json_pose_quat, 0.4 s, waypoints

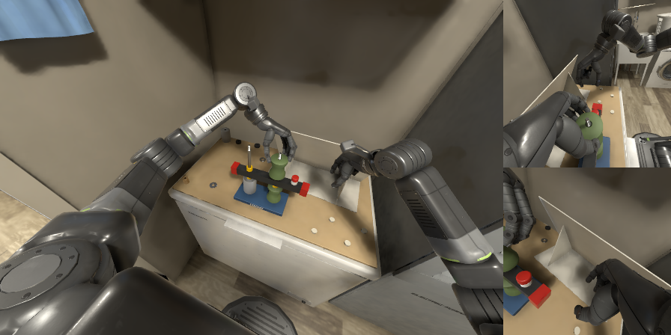R 532 -69 1062, -5 26 -97, 99 17 0, 31, tips 16 15 124, 15 79 125, 6 43 74, -10 40 66, -22 39 59. L 490 117 1116, -41 -24 -88, -50 87 0, 52, tips 15 -14 124, 21 -80 125, 4 -81 126, -13 -74 122, -28 -76 109. Base. Head 23 44. Camera 69 33 1482, 66 29 -70, 40 -92 0
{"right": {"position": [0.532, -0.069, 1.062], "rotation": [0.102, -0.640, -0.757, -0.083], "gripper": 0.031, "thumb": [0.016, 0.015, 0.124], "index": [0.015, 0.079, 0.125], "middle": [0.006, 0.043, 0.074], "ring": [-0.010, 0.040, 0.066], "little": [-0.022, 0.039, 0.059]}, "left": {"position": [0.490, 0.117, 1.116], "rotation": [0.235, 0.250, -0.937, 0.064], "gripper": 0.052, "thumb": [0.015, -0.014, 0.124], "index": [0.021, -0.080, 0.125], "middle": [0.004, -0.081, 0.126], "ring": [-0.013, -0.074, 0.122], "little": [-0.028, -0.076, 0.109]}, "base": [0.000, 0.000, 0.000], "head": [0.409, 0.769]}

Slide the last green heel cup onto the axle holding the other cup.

{"right": {"gripper": 0.032, "thumb": [0.016, 0.015, 0.125], "little": [-0.022, 0.039, 0.060]}, "left": {"gripper": 0.053, "thumb": [0.015, -0.012, 0.124], "index": [0.021, -0.081, 0.125], "middle": [0.004, -0.083, 0.126], "ring": [-0.013, -0.076, 0.122], "little": [-0.028, -0.078, 0.109]}}
